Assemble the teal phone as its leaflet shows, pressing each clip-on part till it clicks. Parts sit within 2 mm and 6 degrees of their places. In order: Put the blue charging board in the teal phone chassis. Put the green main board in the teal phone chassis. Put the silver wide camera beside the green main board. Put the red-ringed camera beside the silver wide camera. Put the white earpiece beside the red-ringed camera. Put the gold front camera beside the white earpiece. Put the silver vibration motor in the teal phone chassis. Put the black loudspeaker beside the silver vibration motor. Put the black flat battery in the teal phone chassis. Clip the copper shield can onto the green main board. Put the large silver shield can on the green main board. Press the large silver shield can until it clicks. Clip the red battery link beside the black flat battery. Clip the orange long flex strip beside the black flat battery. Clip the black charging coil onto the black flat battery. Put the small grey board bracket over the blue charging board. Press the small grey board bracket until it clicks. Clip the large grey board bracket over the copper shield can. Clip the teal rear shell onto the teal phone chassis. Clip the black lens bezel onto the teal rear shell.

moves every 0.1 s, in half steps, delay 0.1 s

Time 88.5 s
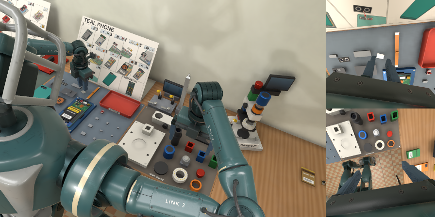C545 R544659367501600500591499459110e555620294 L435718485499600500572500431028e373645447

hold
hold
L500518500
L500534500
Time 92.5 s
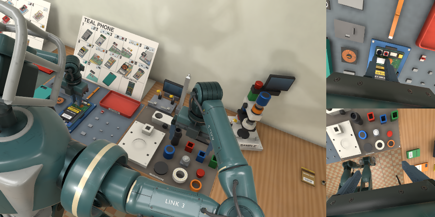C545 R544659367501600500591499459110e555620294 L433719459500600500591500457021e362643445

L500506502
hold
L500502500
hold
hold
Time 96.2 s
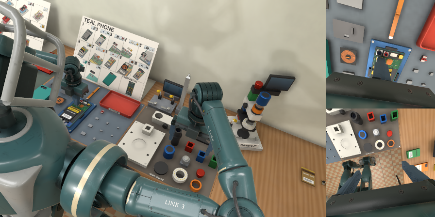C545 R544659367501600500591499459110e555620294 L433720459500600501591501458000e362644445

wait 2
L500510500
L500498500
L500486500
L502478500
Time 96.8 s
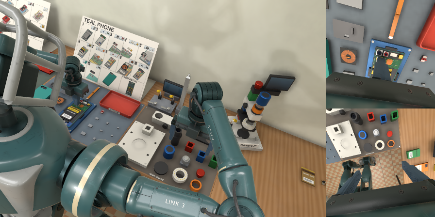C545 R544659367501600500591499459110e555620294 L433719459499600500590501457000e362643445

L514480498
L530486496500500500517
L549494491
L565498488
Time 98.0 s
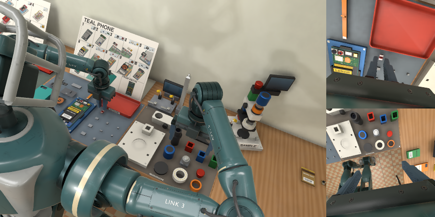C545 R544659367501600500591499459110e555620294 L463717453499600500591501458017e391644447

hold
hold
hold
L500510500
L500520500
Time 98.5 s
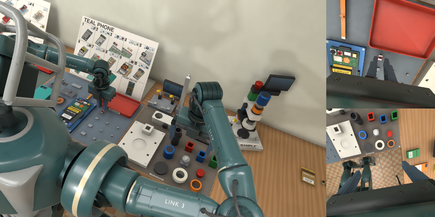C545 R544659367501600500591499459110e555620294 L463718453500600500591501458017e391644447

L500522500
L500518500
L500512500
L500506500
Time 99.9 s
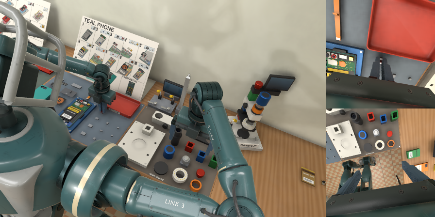C545 R544659367501600500591499459110e555620294 L463721453500600500590501457007e391646447

L486470500
L472466500
L456476501
L439490501
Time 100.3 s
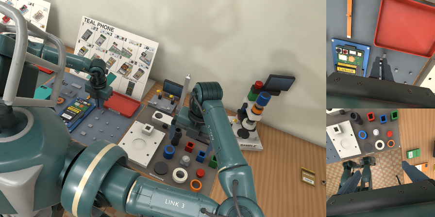C545 R544659367501600500591499459110e555620294 L457715454500600501591500458007e384642448

L425498501
L419500502
L430500503
L443502500
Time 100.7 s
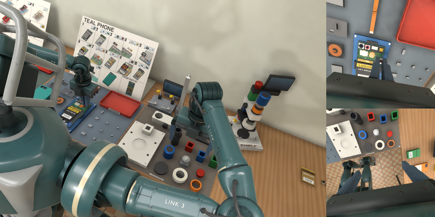C545 R544659367501600500591499459110e555620294 L441714454500600500591500458007e368642447

L460508500
L474512500
L488514500
L496514501
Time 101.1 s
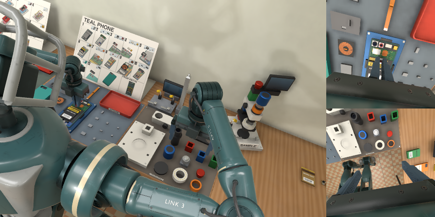C545 R544659367501600500591499459110e555620294 L435717454500600500590500457007e362642445

hold
hold
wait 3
L502504500
L502508500
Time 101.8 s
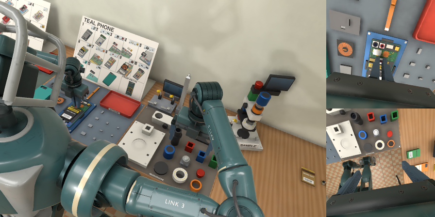C545 R544659367501600500591499459110e555620294 L435718454500600500591500457007e363643446

L500512500
L500512500
L500512500
L500516500
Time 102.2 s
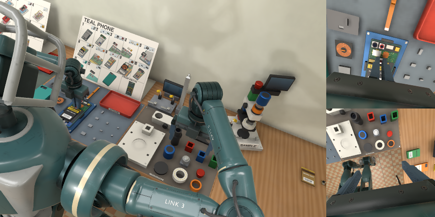C545 R544659367501600500591499459110e555620294 L435719454499600500591501457007e363644446

L500520500
L500524500
hold
hold
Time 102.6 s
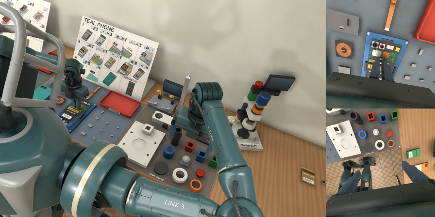C545 R544659367501600500591499459110e555620294 L435719454499600501591501457007e363644446

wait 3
L500514500
L500504500498500498510
L500502500498500498506
L500502500500500500500
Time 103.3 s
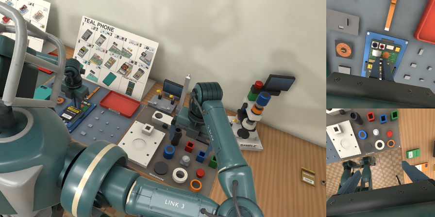C545 R544659367501600500591499459110e555620294 L435719454500600499590500457013e363644446

hold
hold
hold
L500490500
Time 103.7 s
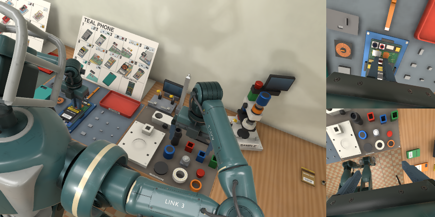C545 R544659367501600500591499459110e555620294 L435720454499600500590500457013e363644446

L502480502e498484500
L506476513
L512480528500500500504
L521488547
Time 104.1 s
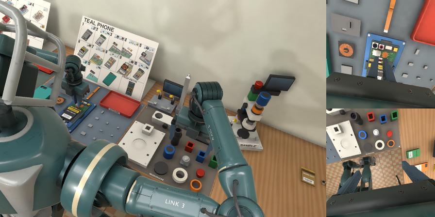C545 R544659367501600500591499459110e555620294 L436715457500600500591500457017e364641446

L527496561
L531500574
L535500582
L531502572
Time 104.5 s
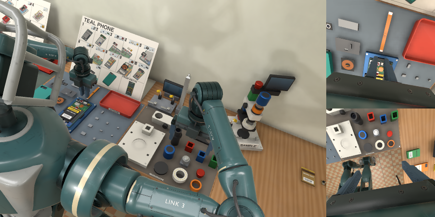C545 R544659367501600500591499459110e555620294 L443714473500600499591500457017e374643448

L525506557
L518510542
L512512526
L506508513
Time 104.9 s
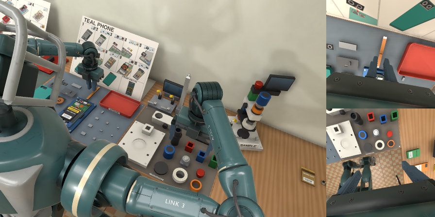C545 R544659367501600500591499459110e555620294 L447716482499600499590500457017e383645448

L501502504
hold
hold
hold
L500510500
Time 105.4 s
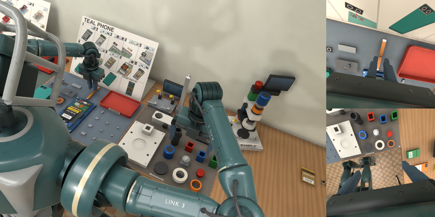C545 R544659367501600500591499459110e555620294 L447716483500600500590500457017e383645448

L500520500
L500524500
L500518500
L500512500
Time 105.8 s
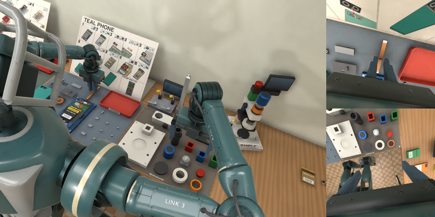C545 R544659367501600500591499459110e555620294 L447721483500600500590500457017e383647448

L500506500
hold
L500500500500500500483
hold
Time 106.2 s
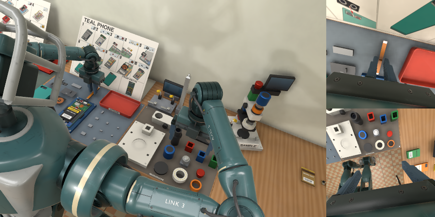C545 R544659367501600500591499459110e555620294 L447721483500600500590500457014e384648448

hold
hold
hold
hold
L500490500
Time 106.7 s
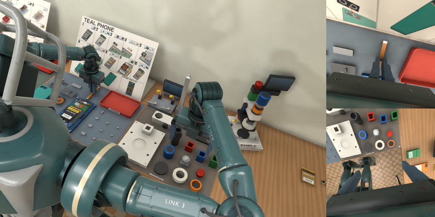C545 R544659367501600500591499459110e555620294 L447721483500600500590500457007e384648448

L500480498
L498470484
L493464469
L489470451e468474501
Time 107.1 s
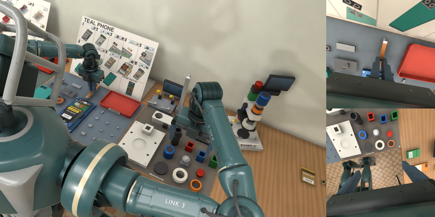C545 R544659367501600500591499459110e555620294 L447715480500600500590500457007e380644448

L486482433
L482494418
L480500408
L480500406
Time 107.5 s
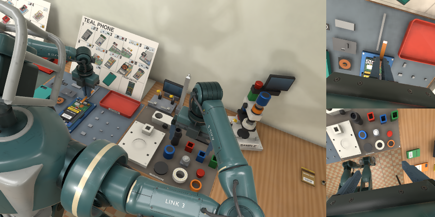C545 R544659367501600500591499459110e555620294 L443713462500600500590500457007e371641447

L480500406
L482500420
L486502437
L491512455e494498499
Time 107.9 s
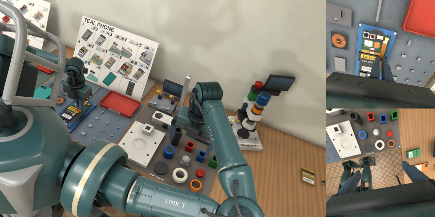C545 R544659367501600500591499459110e555620294 L439713445500600500590500457007e366641446

L494522471
L498520486
L499516496
L500508500
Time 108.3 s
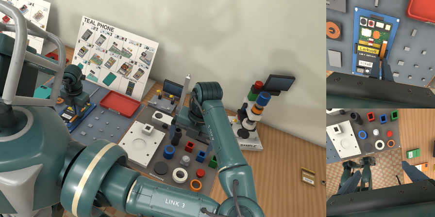C545 R544659367501600500591499459110e555620294 L438717441500600500590500457007e366642446

hold
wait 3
L500504500
L500508500
L500512500
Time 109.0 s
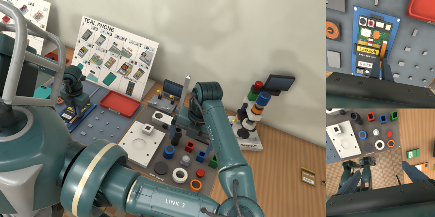C545 R544659367501600500591499459110e555620294 L438718441500600500590500457007e366643446

L500512500
L500512500
L500518500
L500520500
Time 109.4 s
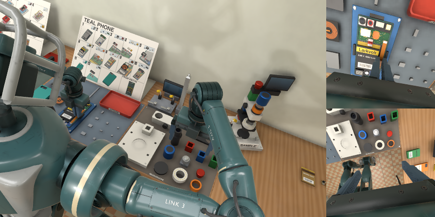C545 R544659367501600500591499459110e555620294 L438719441500600500590500457007e366643446

L500524500
hold
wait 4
L500514500
L500504500500500500510
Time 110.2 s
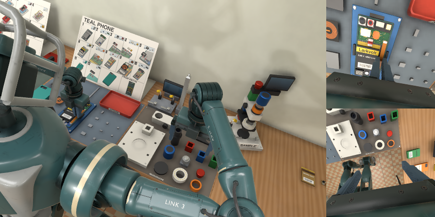C545 R544659367501600500591499459110e555620294 L438719441500600500590501457007e366643446

L500502500500500500505
hold
hold
hold
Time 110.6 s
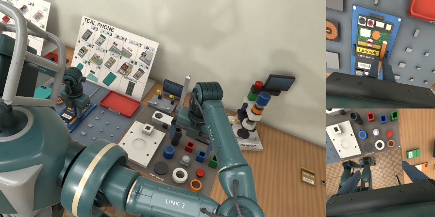C545 R544659367501600500591499459110e555620294 L438719441499600500590501457012e366643446

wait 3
L500492500
L498482502
L488478512
L473480524500500500507
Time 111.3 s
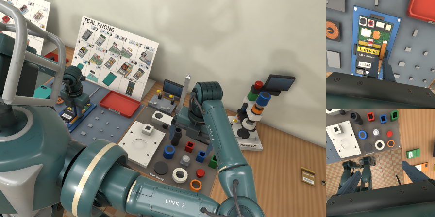C545 R544659367501600500591499459110e555620294 L438717441500600500590500457012e364642446

L457488539
L445496551
L433500563
L425502568
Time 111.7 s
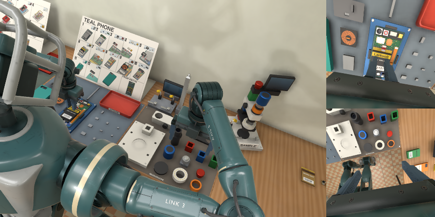C545 R544659367501600500591499459110e555620294 L427714451500600500590500457019e353641442

L432506561e452496477
L447512549e467500485
L463512534e482504491
L475512522e491504495
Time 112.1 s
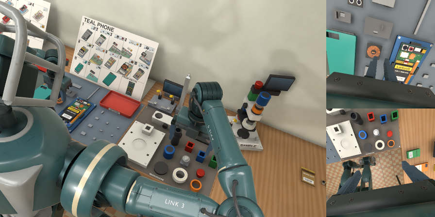C545 R544659367501600500591499459110e555620294 L414716463500600500590500457019e345641439

L489510510e496502499
hold
L500500500
hold
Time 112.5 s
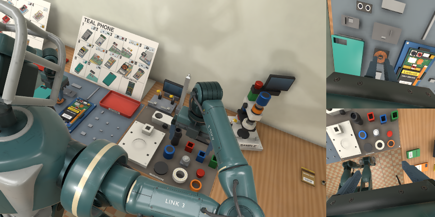C545 R544659367501600500591499459110e555620294 L412717465500600500590500457019e344641438

hold
L500510500
L500520500
L500522500
L500518500
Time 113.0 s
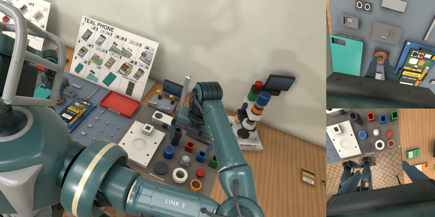C545 R544659367501600500591499459110e555620294 L412720465500600500590500457019e345643439

L500512500
L500506500
hold
hold
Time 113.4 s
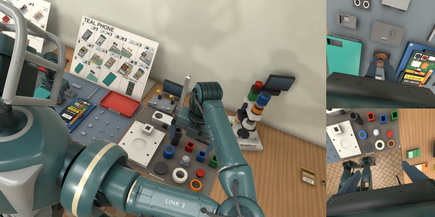C545 R544659367501600500591499459110e555620294 L411722465500600500590500457019e345643439

L500500500500500500481
hold
hold
hold
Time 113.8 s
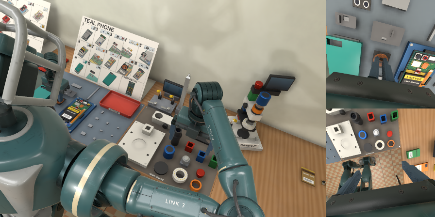C545 R544659367501600500591499459110e555620294 L411722465500600500590500457009e345643439

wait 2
L500490500
L502480498
L509470491
L517466479
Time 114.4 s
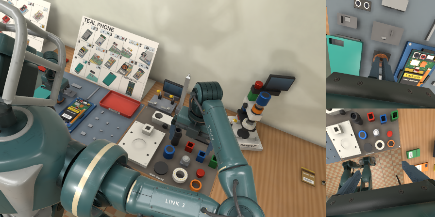C545 R544659367501600500591499459110e555620294 L412719464500600500590500457009e345642439

L527470466
L538482454
L546494442
L550498440e537494517
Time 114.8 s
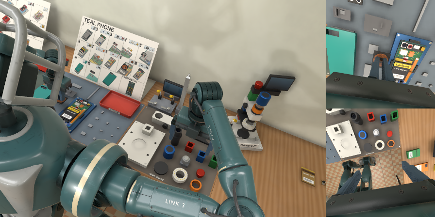C545 R544659367501600500591499459110e555620294 L419714456499600500591501457009e348641440

L545500447
L536502456
L525508468
L515512480
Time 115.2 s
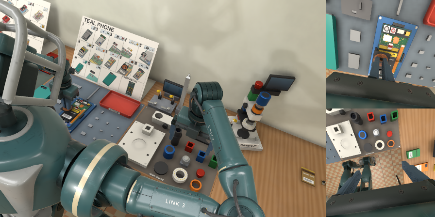C545 R544659367501600500591499459110e555620294 L428714445499600500590501457009e355640443

L507516491
L502514498
L500508500
hold
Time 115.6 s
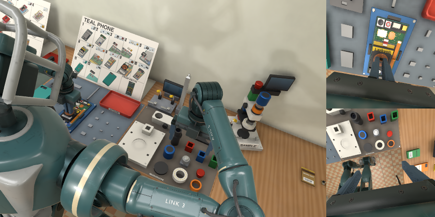C545 R544659367501600500591499459110e555620294 L429717443500600500590500457009e357642444

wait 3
L500502502
L500506502
L502510500
L500510500
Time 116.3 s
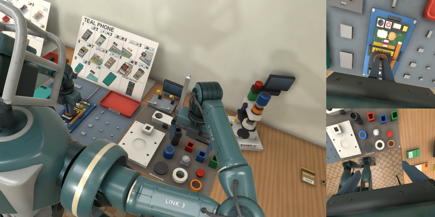C545 R544659367501600500591499459110e555620294 L429718443500600500590500457009e357642444

L500512500
L500518500
L500522500
L500526500
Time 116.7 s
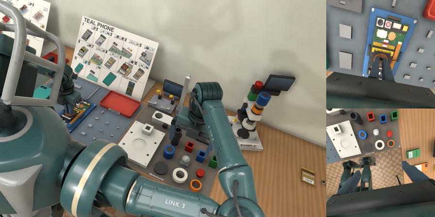C545 R544659367501600500591499459110e555620294 L429718443500600500590501457009e357642444

hold
hold
L500524500
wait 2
L500514500
L500504500498500500510
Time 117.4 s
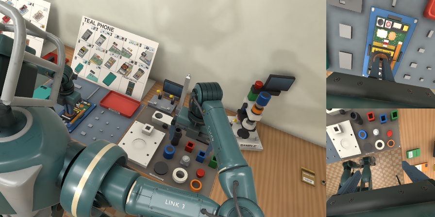C545 R544659367501600500591499459110e555620294 L429718443499600500590501457009e357643444

L500502500498500500506
hold
hold
hold
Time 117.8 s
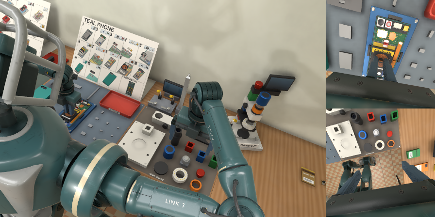C545 R544659367501600500591499459110e555620294 L429719443499600500591501457015e357643444

hold
L500490500
L498480502
L492478513
L480484529
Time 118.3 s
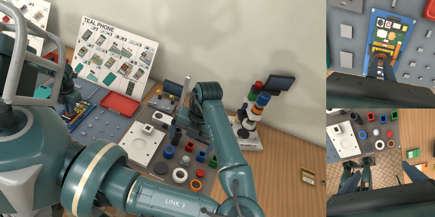C545 R544659367501600500591499459110e555620294 L429716443499600499590500457015e356641443

L467492548
L459498563
L449500577
L444500583e469494484
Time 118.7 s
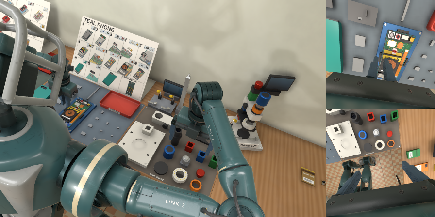C545 R544659367501600500591499459110e555620294 L421714455499600499590500457015e349641441

L440500588502502500500e476492487
L441500590
L440500588
L442502586
